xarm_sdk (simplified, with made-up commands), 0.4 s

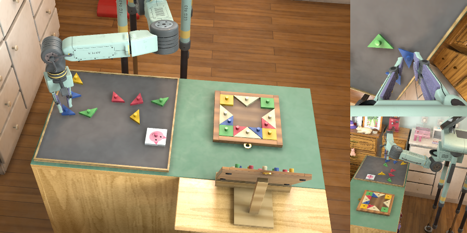R 678 -251 794, 0 0 -100, 49 -87 0, 24. Base. Camera 1782 208 2022, -66 -4 -75, -9 100 3
arm.set_servo_cartesian([677.6, -251.1, 794.1, -179.9, -0.2, 29.4])
arm.set_gripper_position(169)
base.move(0.0, 0.0, 0.0)

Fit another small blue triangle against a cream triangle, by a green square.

arm.set_servo_cartesian([677.7, -250.5, 777.6, -179.8, -0.2, 29.4])
arm.set_gripper_position(0)
base.move(-0.1, 0.2, 0.0)
